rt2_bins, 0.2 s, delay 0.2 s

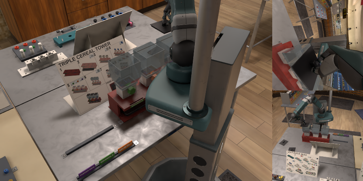R 301 -304 1186, 19 52 -83, -95 31 -3, 2, tips 15 35 124, 16 59 125, 7 45 63. Base. Camera -217 823 1811, 40 -63 -66, -86 -51 -4

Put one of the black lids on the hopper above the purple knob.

0 115 134 121 130 127 123 255 128 128 128 128 128 128 128 128 128 128 128 128
